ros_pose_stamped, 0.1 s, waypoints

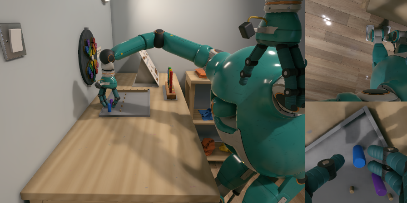R 537 -381 51, 2 -4 -100, 73 -68 5, 30, tips 0 -24 146, 12 23 147, -12 23 147. L 242 285 310, 0 0 -100, 0 -100 0, 126, tips 0 75 145, 12 -74 147, -12 -74 147. Base. Camera 580 645 441, -23 -91 -35, -97 25 0
right_pose: {position: {x: 0.5373, y: -0.3814, z: 0.0512}, orientation: {x: 0.917, y: 0.397, z: 0.001, w: 0.025}}
right_gripper: {position: 0.0296}
right_thumb: {thumb_x: 0.0000, thumb_y: -0.0240, thumb_z: 0.1458}
right_index: {index_x: 0.0115, index_y: 0.0227, index_z: 0.1467}
right_middle: {middle_x: -0.0115, middle_y: 0.0227, middle_z: 0.1465}
left_pose: {position: {x: 0.2423, y: 0.2851, z: 0.3097}, orientation: {x: 1.000, y: 0.000, z: 0.000, w: 0.000}}
left_gripper: {position: 0.1261}
left_thumb: {thumb_x: 0.0000, thumb_y: 0.0751, thumb_z: 0.1454}
left_index: {index_x: 0.0115, index_y: -0.0740, index_z: 0.1466}
left_middle: {middle_x: -0.0115, middle_y: -0.0740, middle_z: 0.1466}
base: {forward: 0.0000, left: 0.0000, turn_left: 0.000}

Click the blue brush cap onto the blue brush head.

right_pose: {position: {x: 0.5371, y: -0.3821, z: 0.0466}, orientation: {x: 0.918, y: 0.397, z: 0.004, w: 0.022}}
right_gripper: {position: 0.0298}
right_thumb: {thumb_x: 0.0000, thumb_y: -0.0234, thumb_z: 0.1458}
right_index: {index_x: 0.0115, index_y: 0.0228, index_z: 0.1466}
right_middle: {middle_x: -0.0115, middle_y: 0.0228, middle_z: 0.1465}
left_pose: {position: {x: 0.2420, y: 0.2849, z: 0.3095}, orientation: {x: 1.000, y: 0.000, z: 0.000, w: 0.000}}
base: {forward: 0.0002, left: 0.0003, turn_left: 0.001}
